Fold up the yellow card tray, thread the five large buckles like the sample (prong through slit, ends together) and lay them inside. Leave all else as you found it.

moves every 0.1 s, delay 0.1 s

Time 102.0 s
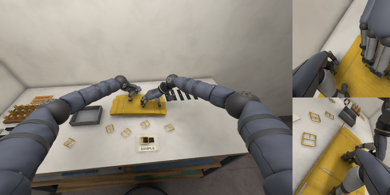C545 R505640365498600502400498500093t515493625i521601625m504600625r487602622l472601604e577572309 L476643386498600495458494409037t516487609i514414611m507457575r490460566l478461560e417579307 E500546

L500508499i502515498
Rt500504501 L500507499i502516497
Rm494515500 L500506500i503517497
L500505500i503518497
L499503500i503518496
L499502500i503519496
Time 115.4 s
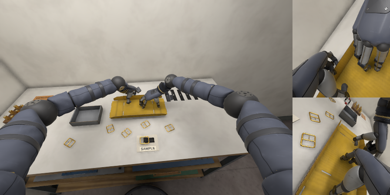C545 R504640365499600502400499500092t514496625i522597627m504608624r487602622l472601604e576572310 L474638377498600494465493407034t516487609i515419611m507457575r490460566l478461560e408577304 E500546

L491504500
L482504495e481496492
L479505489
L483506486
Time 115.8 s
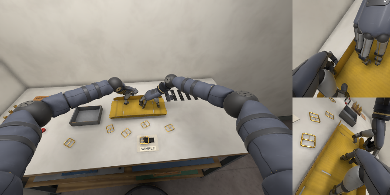C546 R504640365499600502400499500092t514496625i522597627m504608624r487602622l472601604e576572310 L469638375498600494465494407035t516487609i515417611m507457575r490460566l478461560e404576302 E500546

L490510487i500505499
L496513490i501507499
L499514494i501508499
L499513497i501509499
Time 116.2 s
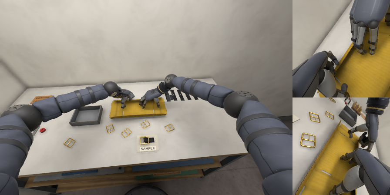C545 R504640365499600502400499500092t514496625i522597627m504608624r487602622l472601604e576572310 L466639369498600495465495407037t516487609i514414611m507457575r490460566l478461560e398577299 E500546

Li501511499
Li502512499
Li502514499
Li502515499
L499510500t500495497i501511500
L499505504t501494497i501507500
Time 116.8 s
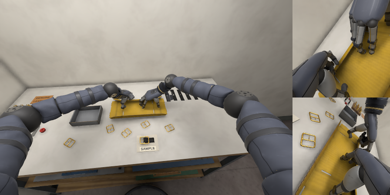C546 R504640365499600502400499500092t514496625i522597627m504608624r487602622l472601604e576572310 L466640369499600496465496406036t516487609i515414610m507457575r490460566l478461560e397577298 E500546

L498497509i501506500
L496489513t501495499
L492484516
L479484520501500500500t500497500
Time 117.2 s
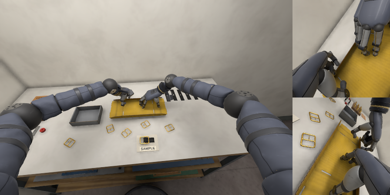C545 R504640365499600502400499500092t514496625i522597627m504608624r487602622l472601604e576572310 L465635371498600494465494407027t517479606i515419610m507457575r490460566l478461560e398575299 E500546

L463489523503500499500i500501500e484489493
L455500525503500498500
L456514524503500498500
L473530517502500499500t500503500i500502500
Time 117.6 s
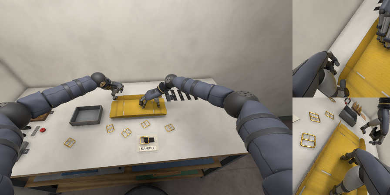C545 R504640365499600502400499500092t514496625i522597627m504608624r487602622l472601604e576572310 L450631379500600498465498407025t516478606i515420610m507457575r490460566l478461560e393572297 E500546

L491537506t500497499i501508498m500500498r500500498l501500498
L501525489t500499500i501507497m499500500r499500500l501500500
L503508476i500502498r500500501
L507499474i500504499m500500501r500500501l500500501
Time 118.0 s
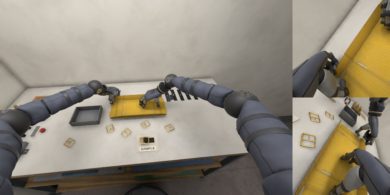C546 R504640364499600501400499500092t514496625i522597627m504608624r487602622l472601604e576572310 L445641377500600500464500407020t516477606i516427608m506457574r490460566l479461559e391576293 E500546

L513499478i500501500e490497492
L522500486t500501500i500503499e499498500
L527501493t501492498i502510497m500500497r500500497l500499498
L529503501t502486496i503515494l501500497
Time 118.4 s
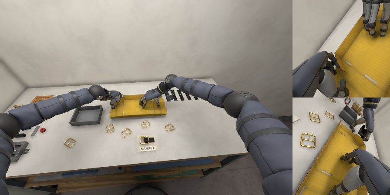C545 R504640365499600502400499500092t514496625i522597627m504608624r487602622l472601604e576572310 L452639367500600500465500406020t516477606i517429607m506457574r490460566l479461560e386576290 E500546

L526504508t501488496i502512496m500500497r500500497l501500497
L521505513t499506502i498492503m500500502r500500502l500500502
L516505515i498489505r500500502l500500502
L512505515r500500502
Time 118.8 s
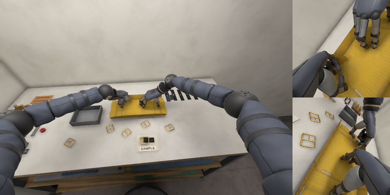C545 R504640365499600502400499500092t514496625i522598627m504608624r487602622l472601604e576572310 L462640369500600500465500406009t517470605i518435606m506457573r490460565l479461558e393578294 E500546

L506503512t500504501r500500501l500500501
L492496500i500499500
L478488489
L469481491
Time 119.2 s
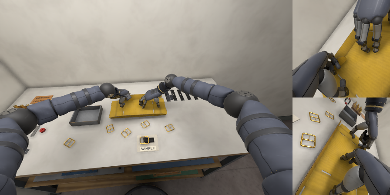C546 R504640365499600502400499500092t514496625i522598627m504608624r487602622l472601604e576572310 L462637369500600500465500406018t517476607i517430608m506457574r490460566l479461560e394578296 E500546

L469479497500501499500
L482486494502505498500e478486484
L496495486505509497500
L503501478506511496500
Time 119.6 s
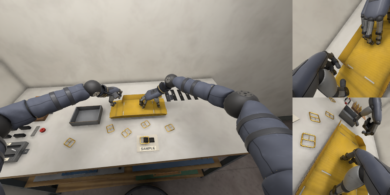C545 R504640365499600502400499500092t514496625i522597627m504608624r487602622l472601604e576572310 L452629363502600503460504408018t517476607i517430608m506457574r490460566l478461560e383572288 E500546

L503504474506511495500
L503506472507511495500
L504508473507512495500
L504511477506512496500
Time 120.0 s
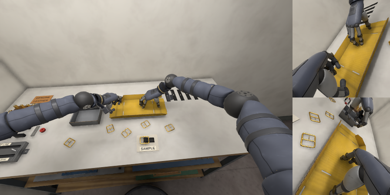C545 R504640365499600502400499500092t514496625i522597627m504608624r487602622l472601604e576572310 L454629350510598514446517418018t517476607i517430608m506457574r490460566l479461560e375572277 E500546

L502515482506511496500
L501527491
L501535502500502499500
L499524520
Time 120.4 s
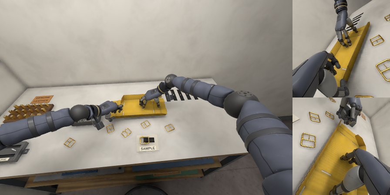C545 R504640365499600502400499500092t514496625i522597627m504608624r487602622l472601604e576572310 L455637343517597520437526426018t517476607i517430608m506457574r490460566l479461560e371574270 E500546

L498507535
L504498538
L513497533e515496525
L521499526
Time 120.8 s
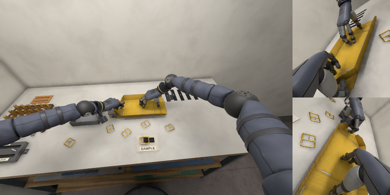C545 R504640365499600502400499500092t514496625i522597627m504608624r487602622l472601604e576572310 L456639354517597519437526427019t517477607i517430608m506457574r490460566l479461560e375576276 E500546

L525501519500500500500
L526503510
L525504503
L521504498
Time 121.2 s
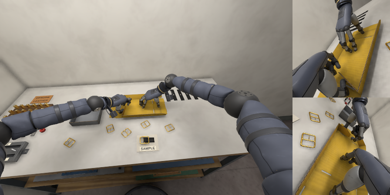C545 R504640365499600502400499500092t514496625i522597627m504608624r487602622l472601604e576572310 L466638359517597520437526427019t517477607i517430608m506457574r490460566l479461560e382578284 E500546

L517505495
L512505495
L506503498
L490496510
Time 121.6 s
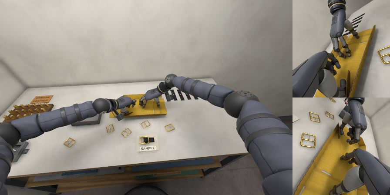C545 R504640365499600502400499500092t514496625i522597627m504608624r487602622l472601604e576572310 L473638355517597520437526427018t516477607i517430608m506457574r490460566l479461560e385582285 E500546

L474487521
L467480517
L469479506
L481488503
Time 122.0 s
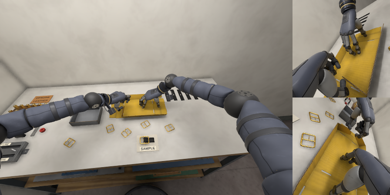C546 R504640365499600502400499500092t514496625i522597627m504608624r487602622l472601604e576572310 L463631359517596520437526427019t517477607i517430608m506457574r490460566l479461560e380575284 E500546

L494498504
L500504505
hold
hold
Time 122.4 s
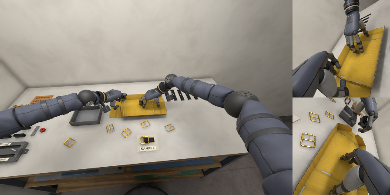C545 R504640365499600502400499500092t514496625i522598627m504608624r487602622l472601604e576572310 L459628359517596520437526427019t517477607i517430608m506457574r490460566l479461560e377572281 E500546

hold
L496503505498508501500t500504500i499496500
L492503506497515503500
L488503508497517503500e502492505
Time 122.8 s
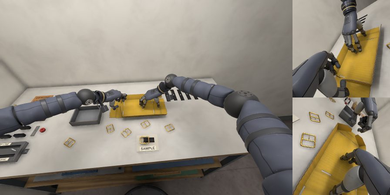C545 R504640365499600502400499500092t514496625i522598627m504608624r487602622l472601604e576572310 L458628359517597517431524432022t517479607i517428608m506457574r490460566l479461560e377570282 E500546

L488505507497518503500
L487507506497519503500
L487509506497519503500
L487511506497519503500
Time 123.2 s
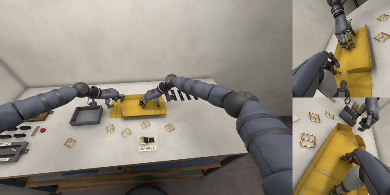C545 R504640365499600502400499500092t514496625i522597627m504608624r487602622l472601604e576572310 L453630359516598509415518452024t517480607i516426608m506457574r490460566l479461560e378569284 E500546

L487512506498518503500
L487515506498518504500
L488517506499518504500
L490522506499518504500
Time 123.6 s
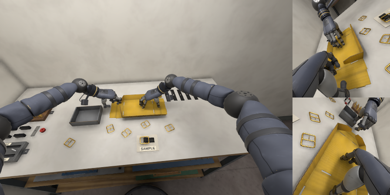C545 R504640365499600502400499500092t514496625i522597627m504608624r487602622l472601604e576572310 L447634359513599503404513476024t517480607i516426608m506457574r490460566l479461560e383573287 E500546

L492526506499517504500
L497523505499511502500
L501518505e508503506
L502513505
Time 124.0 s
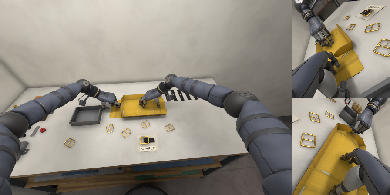C546 R504640365499600502400499500092t514496625i522598627m504608624r487602622l472601604e576572310 L444642360510600500401510496024t517480607i516426608m506457574r490460566l479461560e389578292 E500546

L503510505
L505507504
L506505504
L506505505
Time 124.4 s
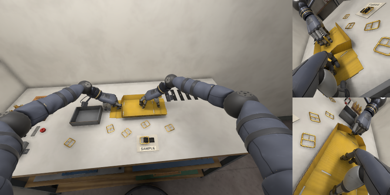C545 R504640365499600502400499500092t514496625i522597627m504608624r487602622l472601604e576572310 L446644360509600501401509496025t517481606i516426608m506457574r490460566l479461560e391578293 E500546

L506504505
L506502504
L506498504t499498499
L507495505
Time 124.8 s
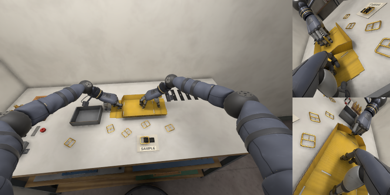C545 R505640365499600502400499500092t514496625i522597627m504608624r487602622l472601604e577572310 L447644360509600501401509495027t517483608i516426608m506457574r490460566l479461560e391578293 E500546

L509493505t499496498
L511493505
L514494505t499494497
L517496505t500494497
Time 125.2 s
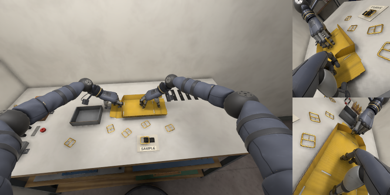C545 R505640365499600502400499500092t514496625i522597627m504608624r487602622l472601604e577572310 L448640360509600501401509495028t517484608i516426608m506457574r490460566l479461560e391577293 E500546

L519498505t499493496
L517503504t499492497
hold
hold
